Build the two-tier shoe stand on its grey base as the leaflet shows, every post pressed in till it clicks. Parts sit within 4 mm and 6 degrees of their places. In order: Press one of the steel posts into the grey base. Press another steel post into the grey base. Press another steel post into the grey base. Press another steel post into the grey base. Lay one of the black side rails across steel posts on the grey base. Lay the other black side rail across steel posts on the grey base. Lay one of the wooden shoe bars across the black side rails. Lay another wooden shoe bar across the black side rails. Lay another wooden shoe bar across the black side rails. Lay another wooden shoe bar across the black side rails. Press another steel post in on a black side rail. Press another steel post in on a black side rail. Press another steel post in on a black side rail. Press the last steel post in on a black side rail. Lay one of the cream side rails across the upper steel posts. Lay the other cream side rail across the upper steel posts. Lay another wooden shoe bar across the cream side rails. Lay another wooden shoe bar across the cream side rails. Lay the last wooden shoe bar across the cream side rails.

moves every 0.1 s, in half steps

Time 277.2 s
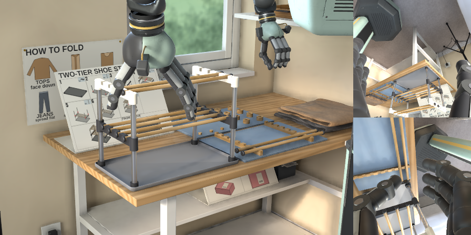C518 R587601712518595475554469422029t500475645i523522647m500522647r477523646e591459708 L488575485503597526401500514126t500576645i523426647m500426647r477426647e553487438

R537590521497500497500
R519600507
R509604498499500499500
R503606495499500499500
R503604495499500499500
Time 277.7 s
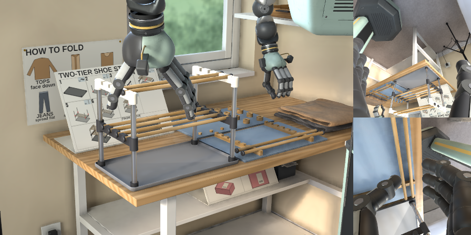C518 R591629714520594472554466423029t500475645i523522647m500522647r477523646e587484719 L488575485504597526401500514126t500576645i523426647m500426647r477426647e553487438

R504604496499500499500
R504602496499500499500
R502600496499500499500
R502590496499500499500
R503568497
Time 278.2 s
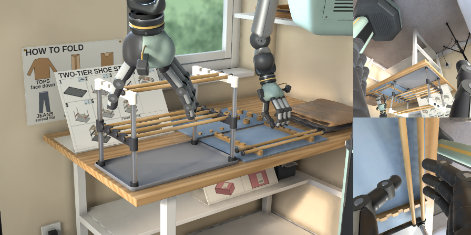C518 R591656713521593469553463424029t500475645i523522647m500522647r477523646e584511721 L488575485503597526401500514126t500576645i523426647m500426647r477426647e553487438

R503544497501500499500
R501520499
hold
hold
hold
R506516495500498500500t500502500i500498500m500498500r500499500
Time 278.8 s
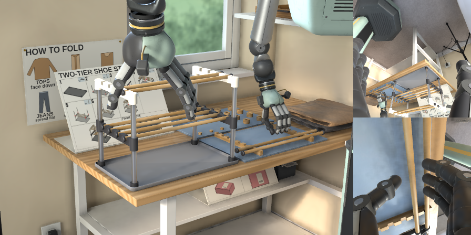C518 R591660713522593470553463424029t500475645i523522647m500522647r477523646e584518721 L488575485503597526401500514126t500576645i523426647m500426647r477426647e553487438

R511532488t500505500i500495500m500495500r500496500
R511536485
R508526491501500501500t500505500i500495500m500495500r500496500
R505514493t500505500i500495500m500495500r500496500
Rt500505500i500495500m500495500r500496500
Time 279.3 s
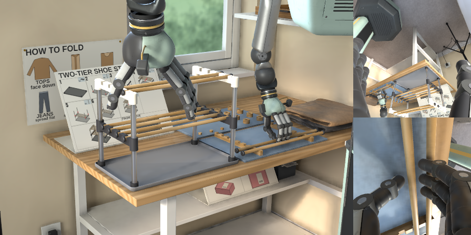C518 R593667710522593470554463424018t500481645i523517647m500517647r477518646e584524719 L488575485504597526401500514126t500576645i523426647m500426647r477426647e553487438

Rt500505500i500495500m500495500r500496500
Rt500505500i500495500m500494500r500496500
Rt500505500i500495500m500494500r500496500
Rt500500499i500494500m500494500r500496500
Rt500500499i500499499m500500499r500496500
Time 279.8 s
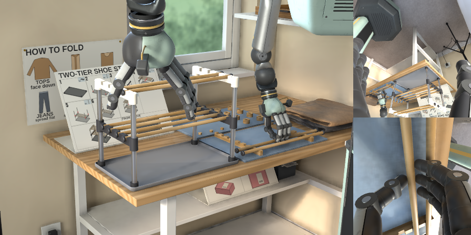C518 R593667710522593470554463424009t500485645i523511648m500511648r477513646e584524719 L488575485504597526401500514126t500576645i523426647m500426647r477426647e553487438

R503500500i500500499m500500499r500496500
R503496500t500501500r500495500
R501478499i500498500m500498500r500500499
R501454499t500513495i500492497m500492497r500495497
R503424500499502501500t500524488i500486494m500486494r500490495
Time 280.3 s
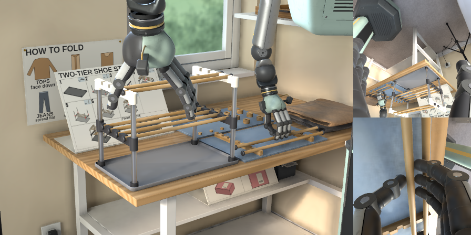C518 R593663710522593471554463424009t500484645i523510647m500510647r477510646e584520720 L488575485504597526401500514126t500576645i523426647m500426647r477426647e553487438

R506400500496506504500t500531482i500483492m500483492r500485493
R506392500496506504500m500483492
R507388499496506504500r500484493
R507388499496506504500
R507386499496506504500t500528484e515392481
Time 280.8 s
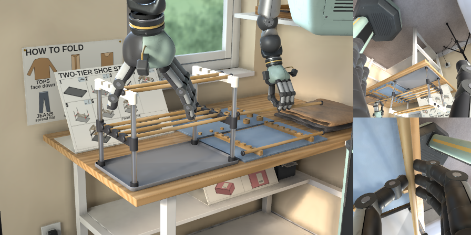C518 R594634710517593467551463422006t500486644i523509646m500510646r477510646e585491720 L488575485504597526401500514126t500576645i523426647m500426647r477426647e553487438

R507388499494506505500
R507388499494508505500
R506388500496508504500
R499390499494506503500
R478398490496508498500
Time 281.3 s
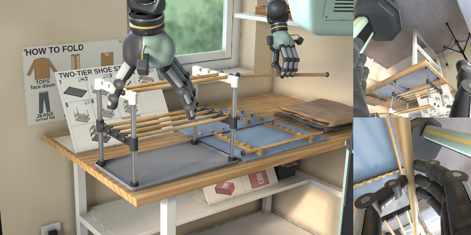C518 R594604710511592463548462421006t500486644i523509646m500510646r477510646e589463710 L488575485503597526401500514126t500576645i523426647m500426647r477426647e553487438

R451412482498510491500
R424436474501510486500
R405460469502510482500
R398478467503510479500
R396488467504510480500
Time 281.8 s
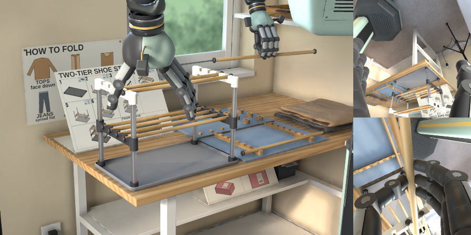C518 R574588703520591463535458416006t500486644i523509646m500510646r477510646e584453704 L488575485504597526401500514126t500576645i523426647m500426647r477426647e553487438

R396494467504506483500
R397496466505502488500
R394496466507498493500e444526510
R396496464510496499500e440522502
R394496463510490505500
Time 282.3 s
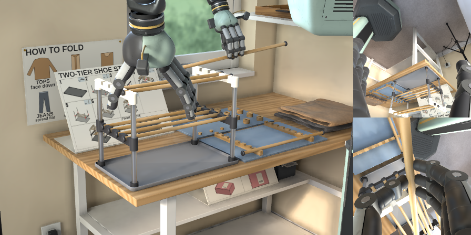C518 R545588694529590468529460413006t500486644i523509646m500510646r477510646e570459706 L488575485503597526401500514126t500576645i523426647m500426647r477426647e553487438

R397496466512484511500
R399496465513480518500
R401498465513476523500
R407500465511476525500e445496474
R407504462511476525500e441496470
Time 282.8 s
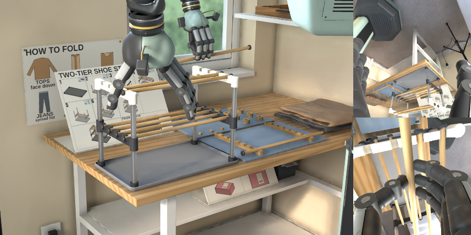C518 R517588686519597484550476417006t500486644i523509646m500510646r477510646e556461703 L488575485503597526401500514126t500576645i523426647m500426647r477426647e553487438

R409510455509480522500
R411518445505488517500
R420524440
R432528442497502503500e435542481
R453524453494506500500e454542490
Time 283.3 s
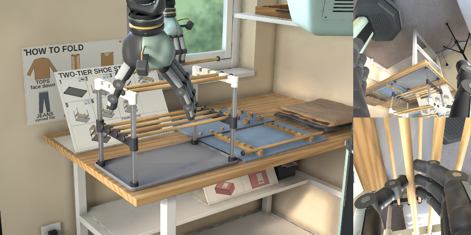C518 R493593671510599489560486421006t500486644i523509646m500510646r477510646e538466695 L488575485503597526401500514126t500576645i523426647m500426647r477426647e553487438

R472518469494508500500e469530493
R488508484
hold
hold
hold
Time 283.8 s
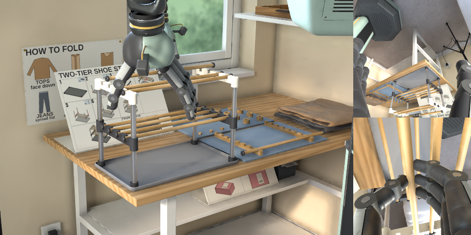C518 R489596667509599487557484420006t500486644i523509646m500510646r477510646e534470695 L488575485503597526401500514126t500576645i523426647m500426647r477426647e553487438

R501510501499502499500
R503522503
R504526502
R503522500
R503514500
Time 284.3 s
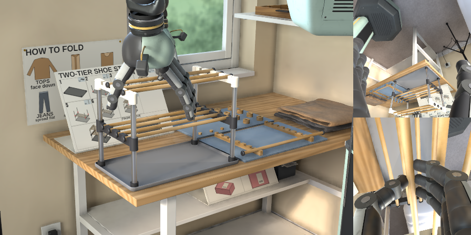C518 R489601667510598486556483419006t500486644i523509646m500510646r477510646e532473694 L488575485504597526401500514126t500576645i523426647m500426647r477426647e553487438

hold
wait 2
Ri500483492m500482492
hold
Rt500515494i500491497m500491497r500492497
R503498500t500501500i500500501m500499500r500499500
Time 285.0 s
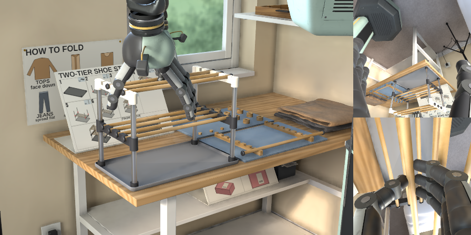C518 R489602667510598486557483419006t500486644i523510646m500510647r477510646e531473694 L488575485504597526401500514126t500576645i523426647m500426647r477426647e553487438

R503496500t500499500i500501500m500501500r500501500
hold
Rt500500499i500501499m500501499r500501499
Rt500500499
R501490501t500496500i500505500m500505500r500505500
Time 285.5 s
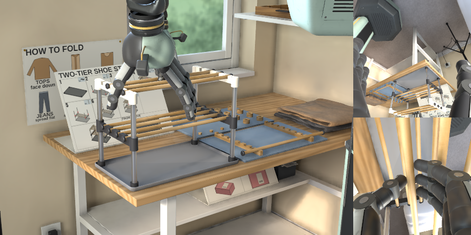C518 R489601667510598486556483419011t500483644i523512646m500512646r477512646e532473694 L488575485504597526401500514126t500576645i523426647m500426647r477426647e553487438

R500474506t500490500i500511500m500511500r500510501
R508456509t500489500r500510501
R528442513499500499500t500494500
R554446521497500497500t500498500
R580464533497500497500
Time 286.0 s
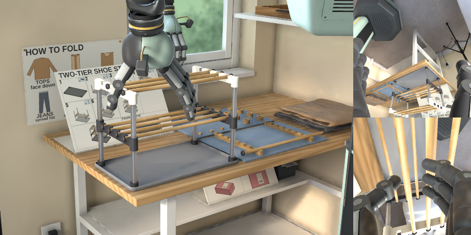C518 R497589671511598485556481419030t500475644i523522646m500522647r477522647e541466698 L488575485504597526401500514126t500576645i523426647m500426647r477426647e553487438

R597484539497500497500
R603496540497500497500
R604502541497500497500
R604504541497500497500e583498527
R601506538497500497500e572486511
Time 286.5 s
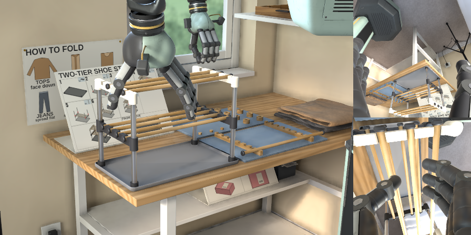C518 R524589681512598482556478420030t500475645i523522646m500523647r477522647e566466709 L488575485504597526401500514126t500576645i523426647m500426647r477426647e553487438

R603506537497500497500e565476501
R603506537497500497500e556470493
R604506538497500497500
R605506540497500497500
R605506540497498497500
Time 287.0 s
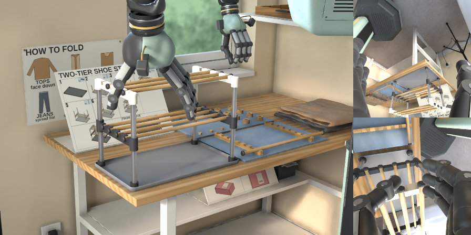C518 R552591692514597479555475421030t500475645i523522646m500523647r477522647e582458707 L488575485504597526401500514126t500576645i523426647m500426647r477426647e553487438

R603506540497498497500
R601506538497500497500
R601508538
R603510540497500497500
R601520538497500497500
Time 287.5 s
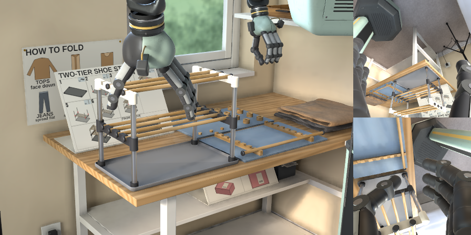C518 R579594702516596476555471421030t500475645i523523646m500523647r477522647e590453704 L488575485504597526401500514126t500576645i523426647m500426647r477426647e553487438

R597536537497500497500
R579556529497500497500
R558580520497500497500
R533596510497500497500
R515604502497500497500
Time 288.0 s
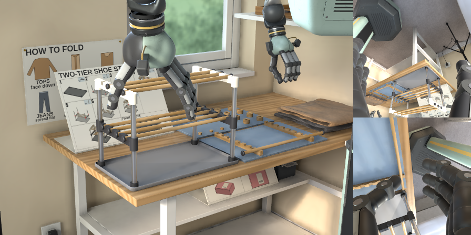C518 R595614708519594473554467423030t500475645i523523646m500523647r477522647e590467713 L488575485503597526401500514126t500576645i523426647m500426647r477426647e553487438

R506606497
R503608495499500499500
R504606496
R504606496500500497500
R504602496497500497500
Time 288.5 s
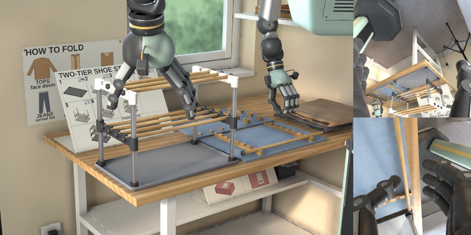C518 R596643707521593471553464423030t500475645i523523646m500523647r477522647e586497721 L488575485503597526401500514126t500576645i523426647m500426647r477426647e553487438

R503598495
R503582497
R503560497501498499500
R501532499
R501512499500500500500
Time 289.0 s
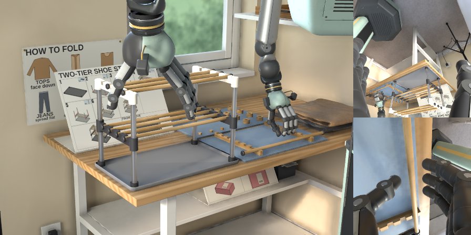C518 R596660707522593470553463424030t500475645i523523646m500523647r477522647e584516721 L488575485503597526401500514126t500576645i523426647m500426647r477426647e553487438

hold
hold
hold
R505514493t500503500i500497500m500497500r500496500
R508530488501500501500t500504500i500495500m500495500r500495500
R509534486r500495500
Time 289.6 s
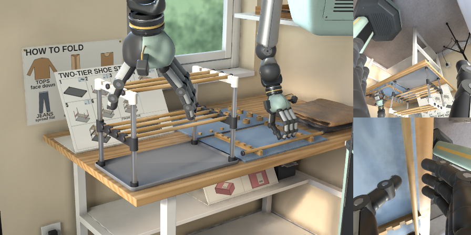C518 R597663705522593470553463424026t500477644i523521646m500521647r477520647e584520720 L488575485504597526401500514126t500576645i523426647m500426647r477426647e553487438

R508526491t500504500i500495500m500495500r500495500
R505514493t500504500i500495500m500495500r500495500
R503504497t500504500i500495500m500495500r500495500
Rt500504500i500495500m500495500r500494500
Rt500504501i500495500m500495500r500494500
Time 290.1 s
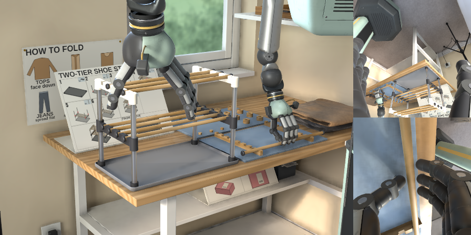C518 R598667704521593470553463424014t500482644i523514646m500514647r477513647e584524720 L488575485504597526401500514126t500576645i523426647m500426647r477426647e553487438

Rt500504501i500495500m500495500r500494500
Rt500504500i500495500m500495500r500494499
Rt500500499i500495500m500495500r500500499
Rt500507497i500497499m500497499r500495498
R501496501t500519491i500492495m500491495r500489495
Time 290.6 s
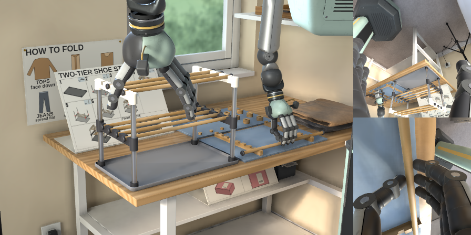C518 R598667704521593470553463424009t500483645i523509647m500509647r477510647e584524720 L488575485503597526401500514126t500576645i523426647m500426647r477426647e553487438

R501480501t500530484i500486493m500486493r500484493
R501458499t500531482i500485492m500485492r500483492
R503428500499502501500
R503406503497504503500t500529483m500484492
R503394503497506503500i500484492
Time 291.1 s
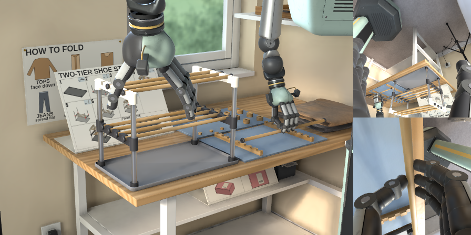C518 R598653705520593469553463423006t500486644i523509646m500509646r477509646e585509721 L488575485504597526401500514126t500576645i523426647m500426647r477426647e553487438

R504392502494506503500
R504394502494506503500
R504392504494506503500e509400484
R504392504493504504500e514400477
R503392503493504504500
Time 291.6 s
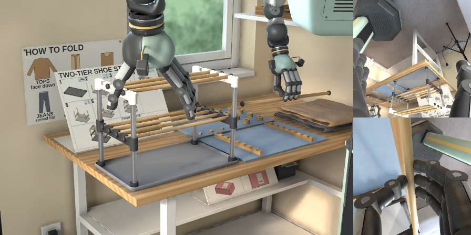C518 R598624705516592464550461422005t500486644i523509646m500509646r477509646e587481718 L488575485504597526401500514126t500576645i523426647m500426647r477426647e553487438

R504394502494506503500
R500394503494506503500
R483400499494506500500
R462406496497508497500
R438426491500510492500
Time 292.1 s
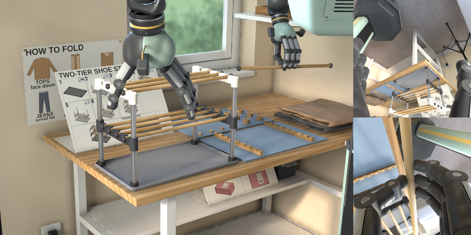C518 R594596705513591460545459421005t500486644i523509646m500509646r477509646e588457706 L488575485503597526401500514126t500576645i523426647m500426647r477426647e553487438

R417448485501510486500
R403468482502510485500
R396480483502510485500
R398488481502508485500
R398492481506506486500
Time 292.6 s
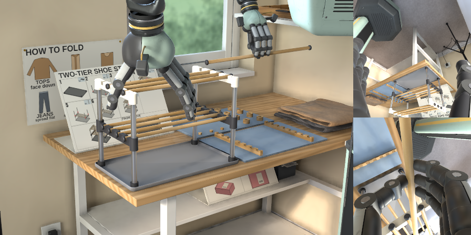C518 R568587701522589461532456416005t500486644i523509646m500509646r477509646e581454704 L488575485504597526401500514126t500576645i523426647m500426647r477426647e553487438

R398492479508504491500
R396492477507502493500e447522507
R396494477507498496500e442522504
R396496477508494500500e442522501
R395498476511490506500e442516495
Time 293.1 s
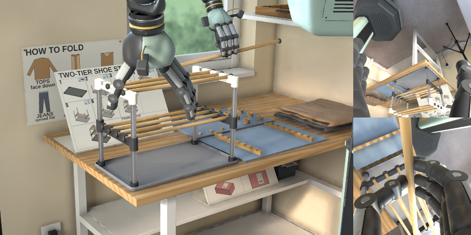C518 R539586696528591468530460413005t500486644i523509646m500509646r477509646e568459706 L488575485503597526401500514126t500576645i523426647m500426647r477426647e553488438

R398498476512488511500e441510488
R402500475512484516500e441504483
R404502473513478521500e445500477
R405502472513476523500
R405506469513476523500
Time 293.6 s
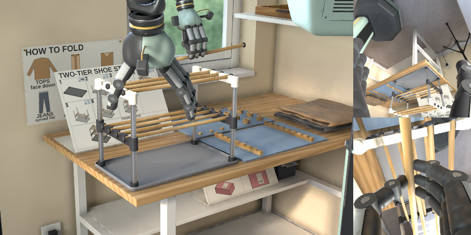C518 R511587689519597483549476416005t500486644i523509646m500509646r477509646e552460701 L488575485504597526401500514126t500576645i523426647m500426647r477426647e553488438

R408512469510482520500
R409520464506486516500e439526480
R414526461501494510500e439540485
R427528460498502504500e440542481
R447524467496506501500e449534479
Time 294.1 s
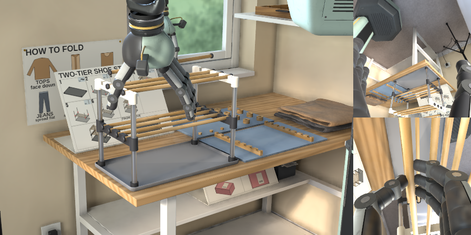C518 R487593679509599489559486421005t500486644i523509646m500509646r477509646e536467695 L488575485503597526401500514126t500576645i523426647m500426647r477426647e553487438

R469518477494506500500
R488508489
Rt500528484m500483491
hold
hold
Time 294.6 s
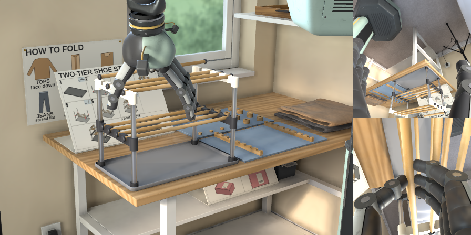C518 R482596676509599487557484419005t500486644i523509646m500509646r477509646e532470693 L488575485503597526401500514126t500576645i523426647m500426647r477426647e553487438

R503510500499500499500
R503524500499498499500
R503528500
R503522500
R504512499
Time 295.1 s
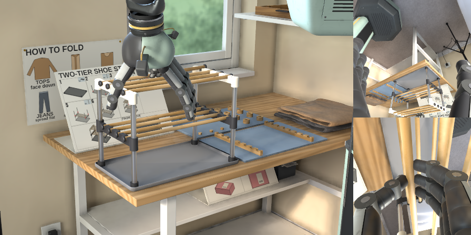C518 R482601676510598486558483420005t500486644i523509646m500509646r477509646e530474693 L488575485504597526401500514126t500576645i523426647m500426647r477426647e553487438

hold
hold
hold
Rt500522489i500487494m500487494r500487494
R503496500t500508497i500496498m500496498r500495498
Rt500499500i500501500m500501500r500501500
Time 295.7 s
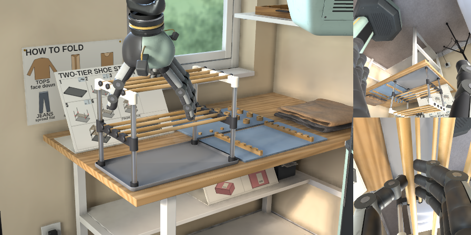C518 R483601676510599486558483420007t500485644i523510646m500510646r477509647e530474693 L488575485504597526401500514126t500576645i523426647m500426647r477426647e553487438

hold
Ri500501500r500501500
R501496501t500500499m500501500
R500482503t500498500i500503500m500503500r500503500
R500464506t500493500i500508500m500510500r500509500
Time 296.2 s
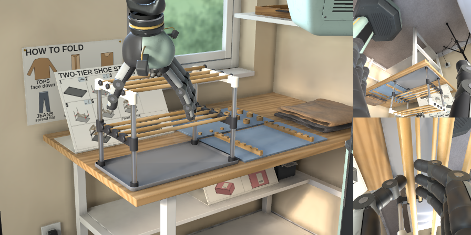C518 R482599676510599486558483420012t500483644i523512646m500512647r477512647e530473693 L488575485504597526401500514126t500576645i523426647m500426647r477426647e553487438

R508444509t500488500i500512500m500512500r500513500
R523430514t500487500i500513500m500514500r500514500
R538428522t500487500i500513500m500513500r500513500
R549436528t500487500i500513500m500512500r500512500
R542452526t500487500i500513500m500512500r500512500
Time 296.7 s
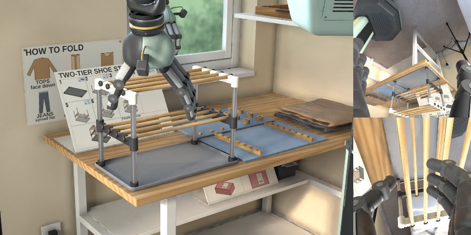C518 R490582681509599486557483420047t500466645i523531647m500531647r477530647e543463697 L488575485503597526401500514126t500576645i523426647m500426647r477426647e553487438

R530468519t500487500i500513500m500512500r500512500
R514484509t500489500i500511500m500511500r500511500
R504494502t500493500i500507500m500507500
Rt500498500
hold
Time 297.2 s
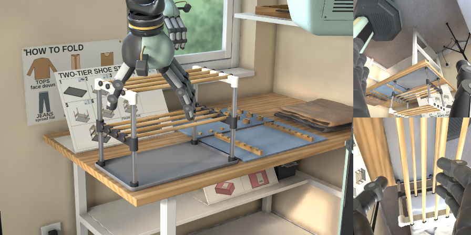C518 R493579683510599486557483420070t500455645i523542647m500542647r477542647e548460698 L488575485504597526401500514126t500576645i523426647m500426647r477426647e553487438

hold
hold
R504498502
R504498502
hold
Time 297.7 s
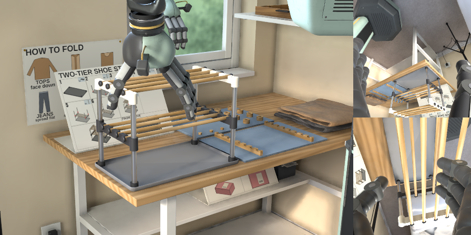C518 R493579683510599486557483420070t500455645i523543647m500542647r477543647e548460698 L488575485503597526401500514126t500576645i523426647m500426647r477426647e553487438

hold
hold
hold
hold
hold
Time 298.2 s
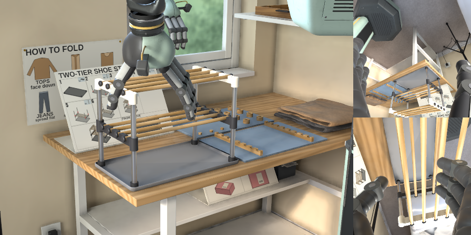C518 R493579683510599486557483420070t500455645i523543647m500542647r477543647e548460698 L488575485504597526401500514126t500576645i523426647m500426647r477426647e553487438

hold
hold
hold
hold
hold
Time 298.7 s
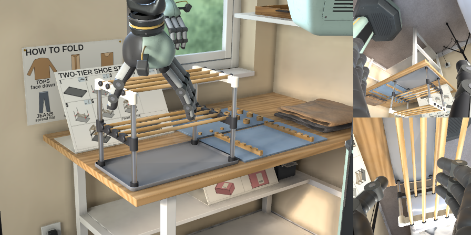C518 R493579683510599486557483420070t500455645i523543647m500542647r477543647e548460698 L488575485504597526401500514126t500576645i523426647m500426647r477426647e553487438

done
